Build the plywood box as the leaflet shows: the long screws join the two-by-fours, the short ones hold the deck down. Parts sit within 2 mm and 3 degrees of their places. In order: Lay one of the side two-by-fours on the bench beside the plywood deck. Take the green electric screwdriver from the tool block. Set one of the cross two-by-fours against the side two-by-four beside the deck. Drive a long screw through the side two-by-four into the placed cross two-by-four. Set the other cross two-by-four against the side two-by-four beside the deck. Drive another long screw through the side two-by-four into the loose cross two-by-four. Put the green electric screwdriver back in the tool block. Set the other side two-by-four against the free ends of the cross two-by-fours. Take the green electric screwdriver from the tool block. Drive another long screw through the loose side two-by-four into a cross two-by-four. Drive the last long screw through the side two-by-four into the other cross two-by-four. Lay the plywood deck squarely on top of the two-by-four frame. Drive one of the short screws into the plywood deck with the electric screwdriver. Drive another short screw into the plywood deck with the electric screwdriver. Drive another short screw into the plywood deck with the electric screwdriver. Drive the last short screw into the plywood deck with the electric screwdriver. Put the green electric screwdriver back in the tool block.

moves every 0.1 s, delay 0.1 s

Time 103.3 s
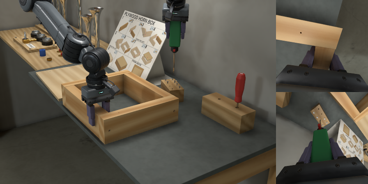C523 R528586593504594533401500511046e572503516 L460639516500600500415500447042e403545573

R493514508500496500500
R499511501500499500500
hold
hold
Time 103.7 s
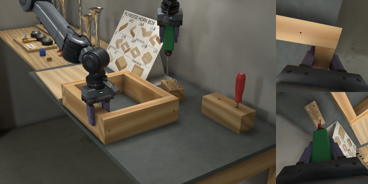C523 R525591596502594533400500504046e570505518 L460639516500600500415500447042e403544573

hold
R500499500
hold
R501504501
R502510501
R502512501
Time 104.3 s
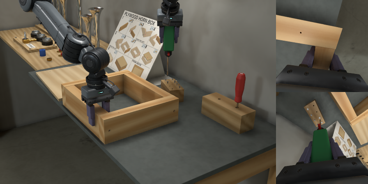C523 R525592596502594533400500505046e569506517 L460639516500600499415500447042e403544573

R500509501
R500507500
R500505500
R500504500
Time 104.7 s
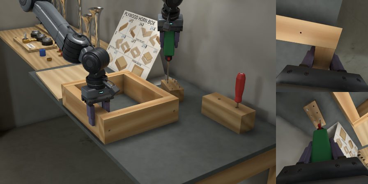C523 R525597597502594533400500505046e568508517 L460639516500600499415500447042e403544573

R500504500
hold
hold
R501502499
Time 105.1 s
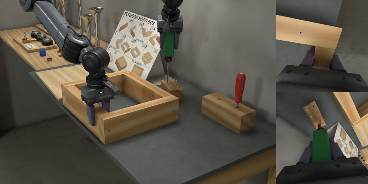C523 R525597597502594533400500504046e568508517 L460639516500600499415500447042e403544573

R501500499
R501498499
R500495500
R500491501
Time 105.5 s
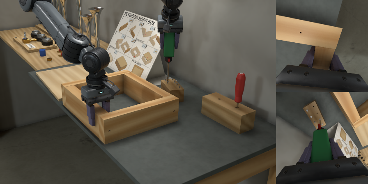C523 R525597596502594533400500505046e568508517 L460639516500600499415500447042e403545573

R500489500
R500487500
R500485500
R500482501
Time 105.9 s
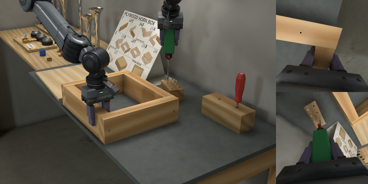C523 R525592596502594533400500505046e569506517 L460639516500600499415500447042e403544573

R501480500
R501478500
R500478500e504489503 L500500500
R500481500e504489503
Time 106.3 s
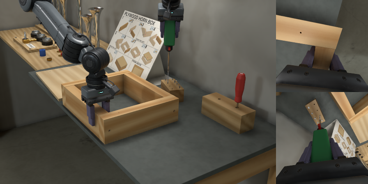C523 R525583596502594533400500505046e571502518 L460639516500600499415500447042e403544573

R500485501e503492502
R500491500
hold
hold
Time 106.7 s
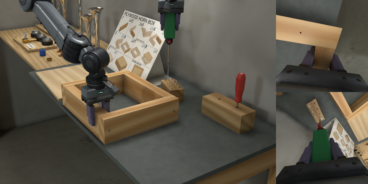C523 R525578597502594533400500505046e572500519 L460639516500600499415500447042e403544573

hold
hold
R504498489499503503500
R508496477498507507500
R512494464497510511500
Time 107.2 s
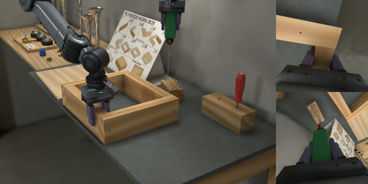C523 R527577592499595532401495510046e575501514 L460639516500600499415500447042e403544573

R514493455496513514500
R517493450496515516500e530506447
R516493449496516516500e528504442
R515494448495516516500e523504438
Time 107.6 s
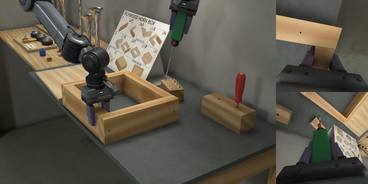C523 R534574570484594529409475532046e588504491 L460639516500600499415500447042e403544573

R514496447495516517500e517503435
R512499447495517517500e513502430
R510502446495517517500e506500429
R507505447495517518500e500497428
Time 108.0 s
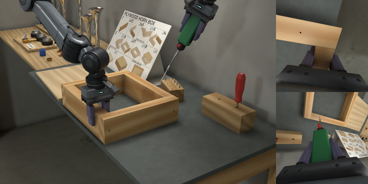C523 R539574547467590528429457556046e593505461 L460639516500600499415500447042e403544573

R504508448495517518500e495493430
R501512448495517517500e490490433
R499515449496517517500e486486438
R496518451496517517500
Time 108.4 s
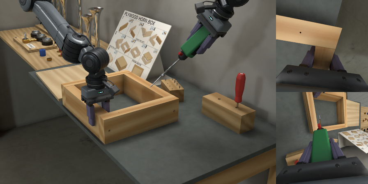C523 R539579524452581533460446574046e588501431 L460639516500600499415500447042e403544573

R494521452495517517500
R492523453495516517500
R490525454496516516500
R489526456496516515500
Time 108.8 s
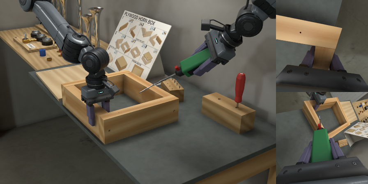C523 R535590503442569542495445583046e581495414 L460639516500600499415500447042e403544573

R489526456495515516500
R490526456496515516500
R490526456496516516500
R489527455495516516500
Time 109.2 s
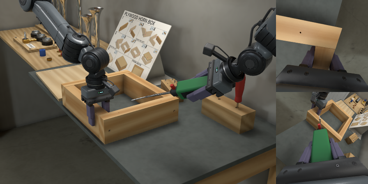C523 R530602483438557553529453584046e576494407 L460639516500600499415500447042e403544573

R489527456495515515500
R488527458495515516500
R485527460495516516500
R478528465496517516500
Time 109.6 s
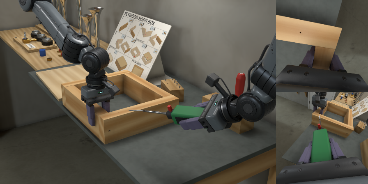C523 R524614464439546565558470576046e569502405 L460639516500600499415500447042e403544573

R470528470496517517500
R462527477495516517500e458535493
R460526484495515515500e450534492
R465527491496512512500e453532498
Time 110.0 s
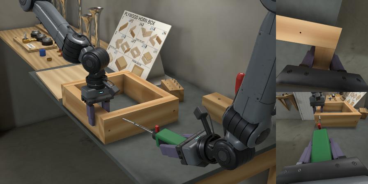C523 R509626454446536576580492560046e552517403 L460639516500600499415500447042e403544573

R475526497498508508500e462530507
R486523504499504504500e475525512
R492518506
R497510505
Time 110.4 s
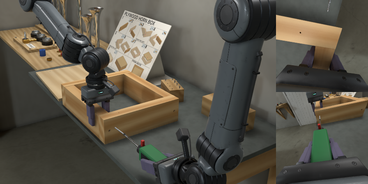C523 R501637454450534580585500553046e539528407 L460639516500600500415500447042e403544573

R500503501500500500500
hold
hold
R496503500500500501500
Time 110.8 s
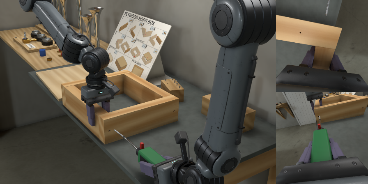C523 R501637455450534580585500553046e539529408 L460639516500600500415500447042e403544573

R492507500499500501500
R492505503
R495502504500500501500
R497500505
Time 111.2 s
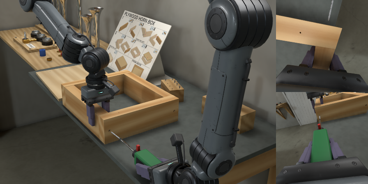C523 R498640456450534580585502553046e537532410 L460639516500600500415500447042e403544573

R497499506e495502500
R496499506
R495499506
R496500507
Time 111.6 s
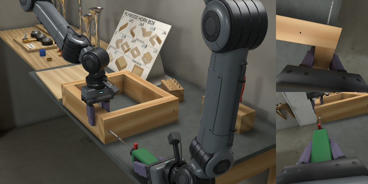C523 R496640458450534580585502553046e535532410 L460639516500600500415500447042e404545573

R496501508
R495501508
R494501509e493503502
R494500508e492503502
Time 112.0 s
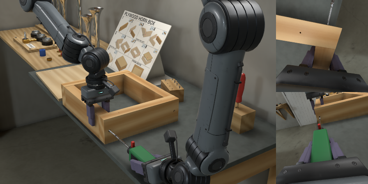C523 R494641462450534580585502553046e533534411 L460639516500600500415500447042e404545573

R495500507
R496500506
R496499507
R497499506 L501500499
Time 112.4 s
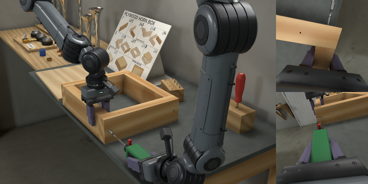C523 R492641465450534580585502553046e532534411 L460639516500600500415500447042e404544573

R498499504 L502500499
R498499504 L502500498
R497499505 L503500497
R496499506
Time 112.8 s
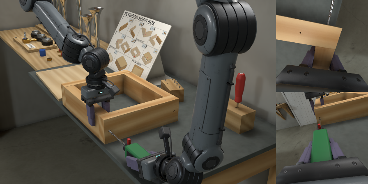C523 R491641466450534580585502553046e531534411 L460639516500600500415500447042e404544573

L503500496
R495499508 L504500496
R495499509 L504500495
R494498510
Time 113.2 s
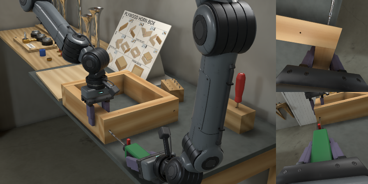C523 R491641466450534579585501553046e531534411 L460639516500600500415500447042e404544573

R494498511 L505500494
R493498512 L505500493
R493499512
R492499512 L506500493
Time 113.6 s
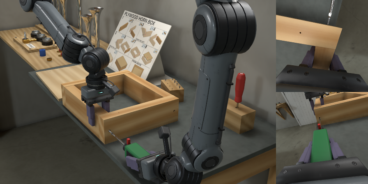C523 R491641466450534580585501553046e531534411 L460639516500600500415500447042e404544573

R492499513
L506500492
hold
hold
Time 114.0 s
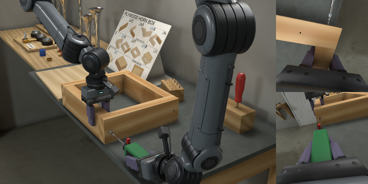C523 R491641466450534580585501553046e531534412 L460639516500600500415500447042e404545573

R492499512
hold
hold
R493499512
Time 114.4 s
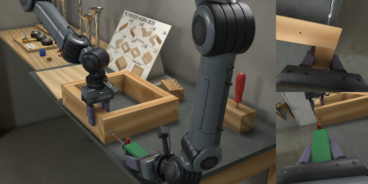C523 R491641467450534580585501553046e531535411 L460639516500600500415500447042e404545573

hold
hold
R493499511
R493499511
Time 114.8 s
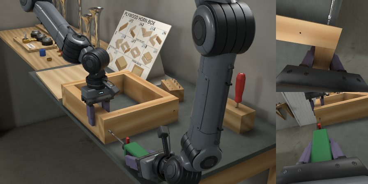C523 R491641467450534580585501553046e531535412 L460639516500600500415500447042e404545573

R493499511
R493499511
hold
R493499511
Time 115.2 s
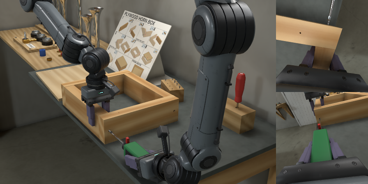C523 R490641467450534580585501553046e531535411 L460639516500600500415500447042e404545573

hold
R493499511
hold
hold
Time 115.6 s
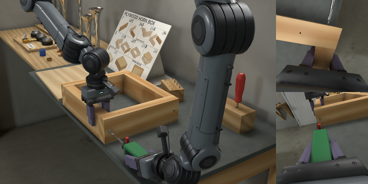C523 R490641468450534580585501553046e531535411 L460639516499600500415500447042e404545573

hold
hold
hold
hold
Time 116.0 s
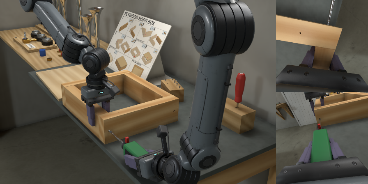C523 R490641468450534580585501553046e531535412 L460639516499600500415500447042e404545573

hold
hold
R493499511
R492499512
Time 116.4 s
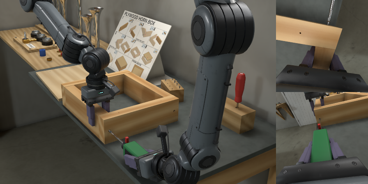C523 R490641468450534580585501553046e530535412 L460639516499600500415500447042e404545573

hold
R492499512
hold
R492499512
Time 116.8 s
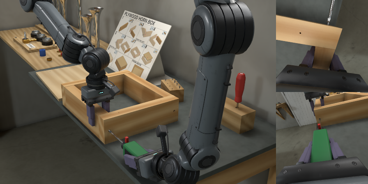C523 R490641468450534580585500553046e530535411 L460639516499600500415500447042e404545573

hold
R492499512
hold
R492499512
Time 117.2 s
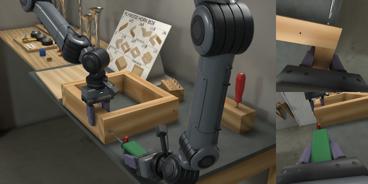C523 R490641468450534580585500553046e530535411 L460639516499600500415500447042e404545573

hold
R492499512
hold
R492499512
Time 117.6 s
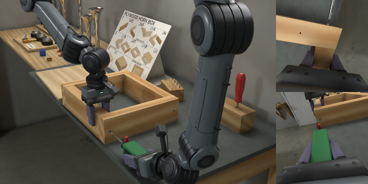C523 R490641469450534580585500553046e530535411 L460639516499600500415500447042e404545573

hold
R492499512
hold
R492499512
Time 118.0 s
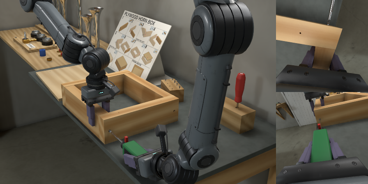C523 R490641469450534580585500553046e530535412 L460639516499600500415500447042e404545573

R492499513
hold
hold
hold
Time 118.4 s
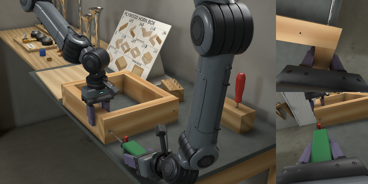C523 R489641469450534580585500553046e530535412 L460639516499600500415500447042e404545573

hold
hold
hold
hold
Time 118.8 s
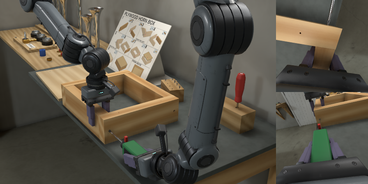C523 R489641469450534580585500553046e530535412 L460639516499600500415500447042e404545573

hold
R492499512
hold
R492499512 L505499493
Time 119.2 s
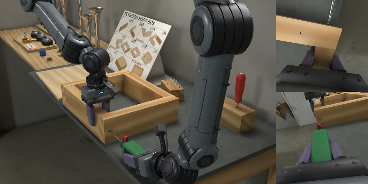C523 R489641469450534580585500553046e530535412 L460639516499600500415500447042e404545573

hold
R491499513
hold
hold
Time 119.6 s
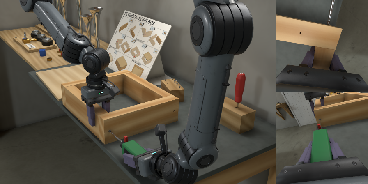C523 R489641469450534580585500553046e530535412 L460639516499600501415500447042e404545573

hold
hold
hold
R491500513
